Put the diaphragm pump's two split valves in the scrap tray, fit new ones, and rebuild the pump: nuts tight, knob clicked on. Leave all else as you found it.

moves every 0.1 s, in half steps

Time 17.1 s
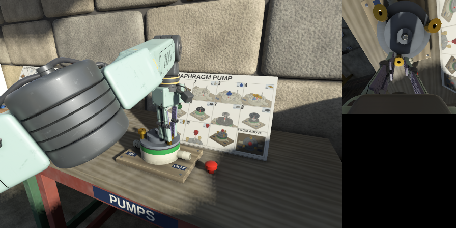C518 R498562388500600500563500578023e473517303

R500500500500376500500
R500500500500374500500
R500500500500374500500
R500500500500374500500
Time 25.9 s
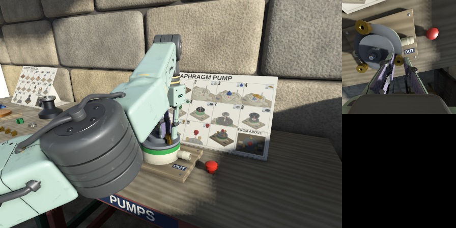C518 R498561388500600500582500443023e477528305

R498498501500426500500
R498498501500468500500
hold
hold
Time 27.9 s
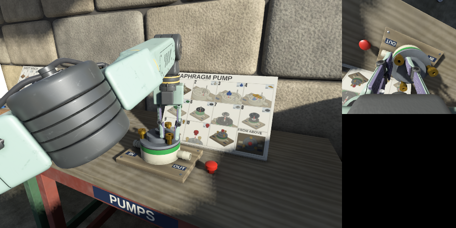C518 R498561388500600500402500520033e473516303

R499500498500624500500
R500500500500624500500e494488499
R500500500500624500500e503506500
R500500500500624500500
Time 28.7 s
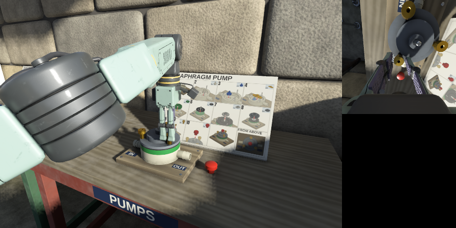C518 R498561388500600500540500591033e472514303

R500500500500626500500e503504500
R500500500500628500500
R500500500500624500500
R500500500500618500500
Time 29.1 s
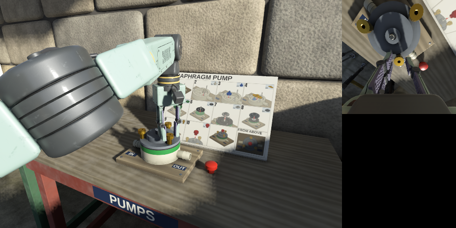C518 R498561388500600500597500526033e472513303

R500500500500574500500
R500500500500532500500
hold
hold
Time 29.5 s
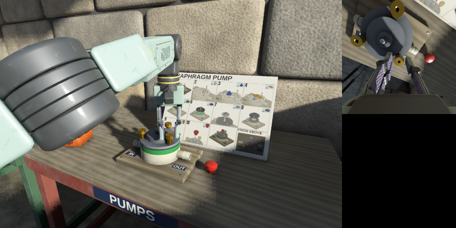C518 R498561388500600500600500502033e471511303

R500500500500496500484
R500500500500492500500
R500500500500490500500
R500500500500482500500
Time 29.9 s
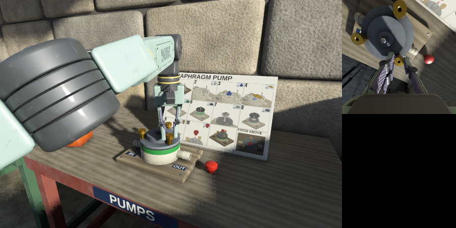C518 R498561388500600500600500508023e471511303

R500500500500444500500
R500500500500402500500
R500498500500378500500
R500498500500374500500
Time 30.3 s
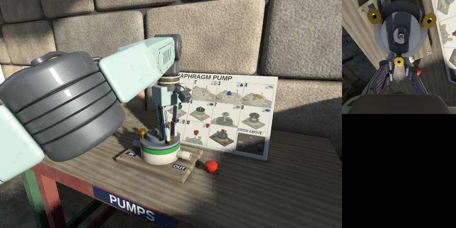C518 R498561388500600500572500570023e472514303

R500498500500372500500
R500498500500376500500
R500498500500374500500
R500498500500374500500
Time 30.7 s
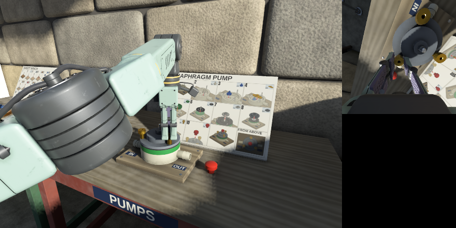C518 R498561388500600500491500600023e474518303

R500498500500376500500
R500498500500376500500
R500498500500374500500
R500498500500376500500
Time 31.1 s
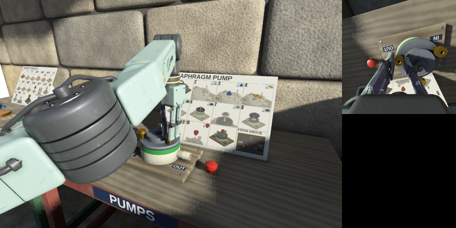C518 R498561388500600500417500556023e475522304

R500498500500376500500
R500498500500372500500
R500498500500374500500
R500498500500376500500
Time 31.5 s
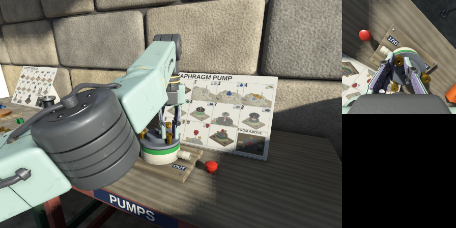C518 R498561388500600500404500470023e476524304

R500498500500372500500
R500498500500372500500e500502500
R500498500500376500500e498494501
R500498500500376500500
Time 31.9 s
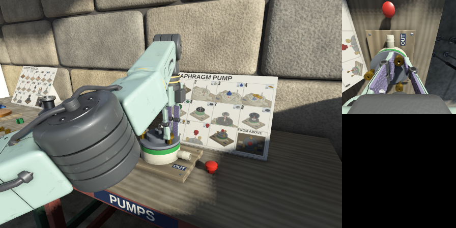C518 R498561388500600500465500406023e476525304

R500498500500374500500
R500498500500376500500
R500498500500374500500e497490500
R500498500500374500500
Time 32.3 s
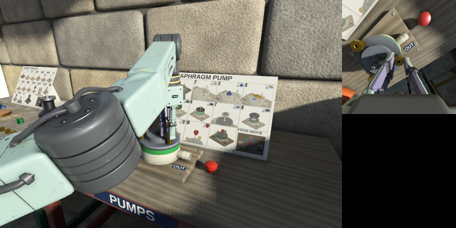C518 R498561388500600500551500414023e476526304

R500498500500376500500
R500498500500382500500
R500498500500424500500
R500498500500468500500
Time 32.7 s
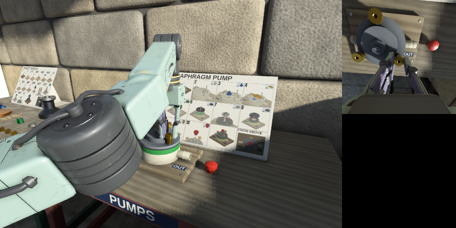C518 R498561388500600500593500464023e477527305

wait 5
R500496500
hold
hold
R500496500500504500510
R500496500500514500500
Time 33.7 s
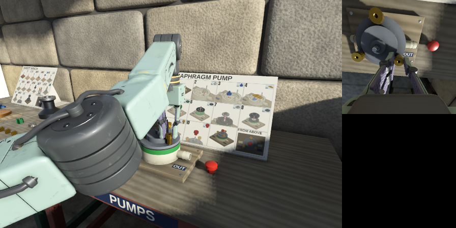C518 R498561388500600500593500463024e477527305

R500496500500552500500
R500500500500590500500
R500502500500610500500
R500502500500616500500
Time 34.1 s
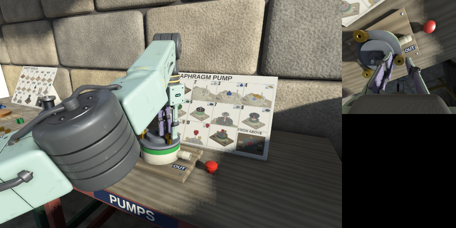C518 R498560388500600500553500415033e476525304

R500500500500616500500
R502500499500616500500
R502500499500618500500
R500500500501616502500e493480495
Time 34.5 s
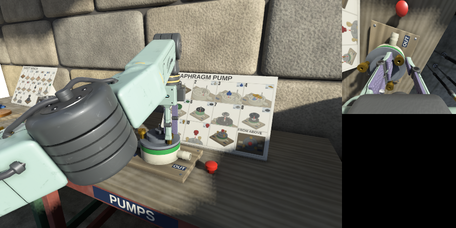C518 R498561388500600500473500404033e475523304

R500500500500616500500
R500498500500616500500
R500500500500614500500
R500500500500616500500
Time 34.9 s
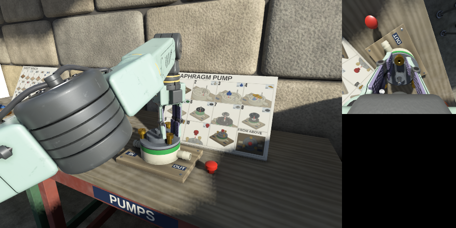C518 R498560388500600500411500455033e474519304

R500500500500614500500
R500500500500614500500
R500500500502616499500
R500500500502610499500
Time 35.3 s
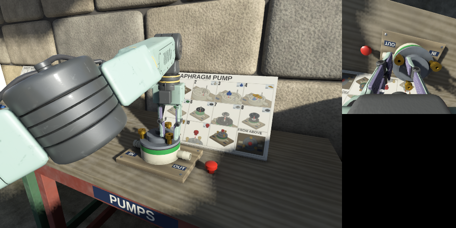C518 R498560388500600500406500535033e472515303

R499498498500570500500
R500500500
hold
R500500500500500500500
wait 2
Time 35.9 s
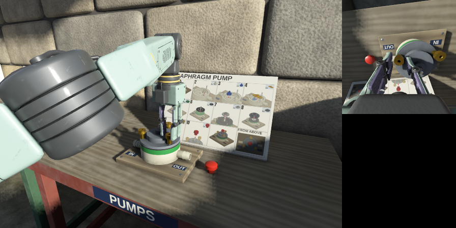C518 R498560388500600500416500554033e472514303

hold
hold
R500502500
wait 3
R500500500500496500484
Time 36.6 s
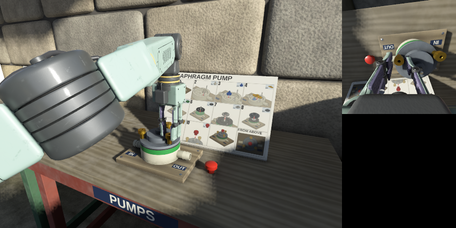C518 R498561388500600500416500554033e472514303

R500500500500492500500
R500500500500490500500
R500500500500484500500
R500500500500450500500
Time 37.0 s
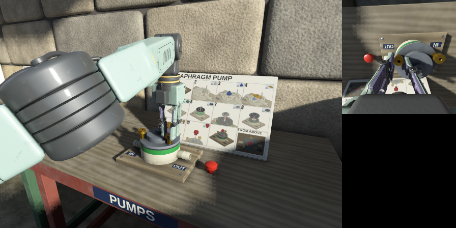C518 R498561388500600500412500547023e472514303

R500500500500412500500
R500500500500392500500
R500500500500388500500
R500500500500386500500
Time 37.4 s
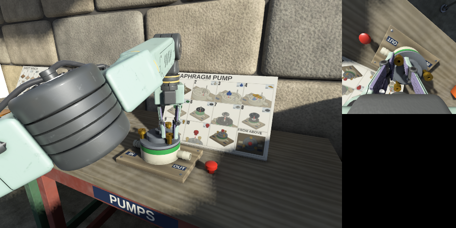C518 R498561388500600500402500480023e473518303

R500500500500386500500
R501500502501386502500
R501500502501386502500
R500500500500388500500
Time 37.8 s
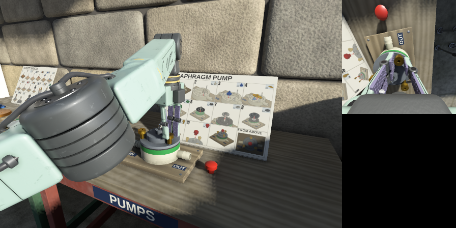C518 R498561388500600500447500415023e475521304

R500500500500388500500
R500500500500388500500
R500498500500388500500
R500498500500388500500
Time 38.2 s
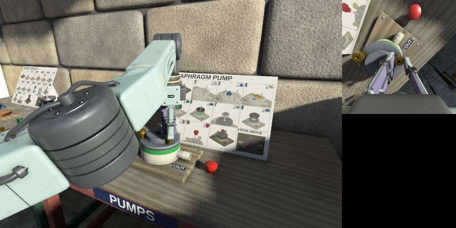C518 R498560388500600500524500403023e476524304

R498498501500386500500
R500498500500386500500
R500496500500396500500
R500498500500432500500
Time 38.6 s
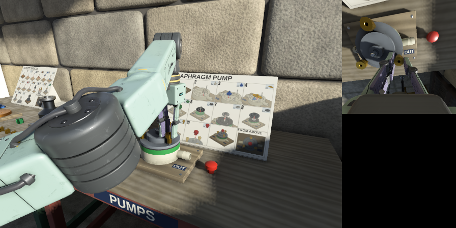C518 R498560388500600500586500449023e476526305

R500500500500472500500
hold
hold
R500486500
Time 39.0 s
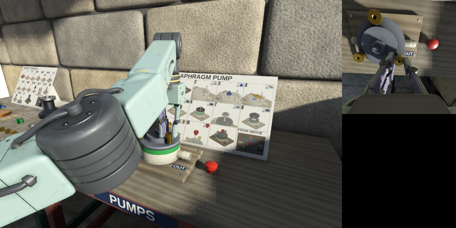C518 R498560388500600500592500460023e476526305

R500476500500504500500
R500474500500516500500
R503484498500532500500
R508492494500544500500
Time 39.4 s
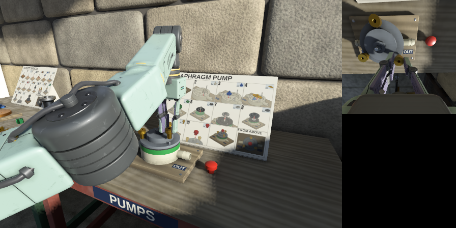C518 R498556388500600500586500450023e475524306

R510498490500552500500
R518504483500570500500
R524512478500588500500
R530522471500600500500
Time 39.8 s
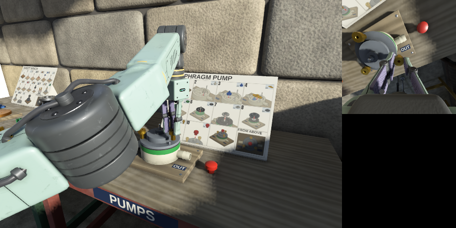C518 R502557385500600500553500415023e476523303

R533530468500608500500
R537534466500612500500
R537534466500614500500
R535534464500612500500
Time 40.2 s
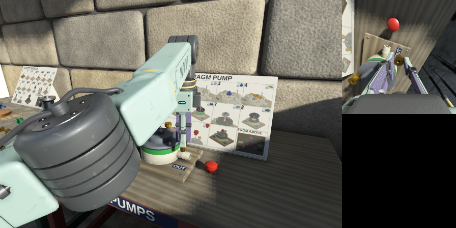C518 R509563378500600500477500403023e477524296

R537534466500614500500
R535536467500612500500e503500472
R532538469500610500500
R526540474500608500500
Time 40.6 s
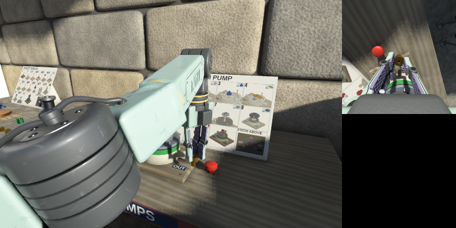C518 R516571371500600500414500449023e478525290

R521542478500604500500
R513536487500586500500
R508530494500568500500
R503520498500536500500
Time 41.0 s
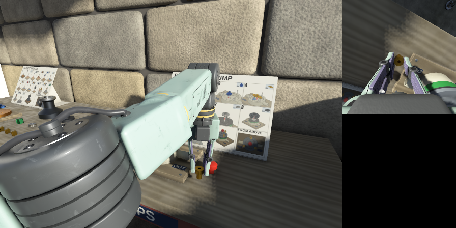C518 R519579368500600500400500510023e479527288

R502518499500514500500
R500514500
R498512501
hold
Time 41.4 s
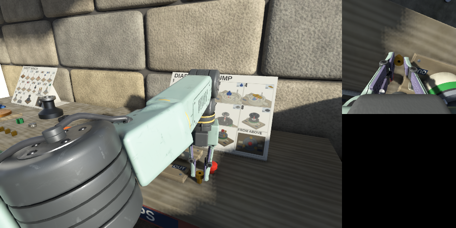C518 R519582368500600500401500516023e479528287

R500502500
R500502500
hold
R500502500500500500513
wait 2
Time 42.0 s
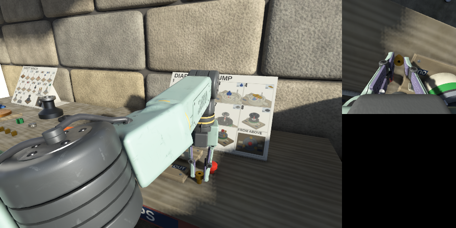C518 R519582368500600500401500516026e479528287

hold
hold
hold
R500498500
R500488500
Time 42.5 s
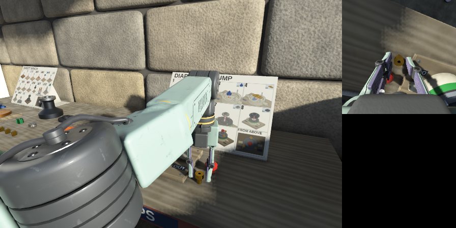C518 R519582368500600500401500516036e479528287

R498474501500506500500
R492454506500536500500
R482438512500572500500
R466434525500594500500
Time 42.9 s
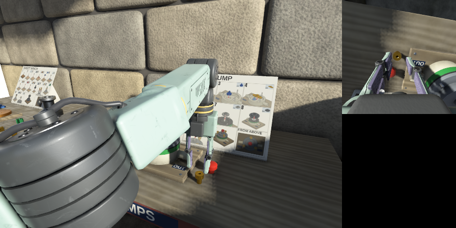C518 R518574369500600500408500540036e478523289

R449438536500602500500
R435444547500606500500
R432450549500606500500e485472532
R430454550500606500500e487482536
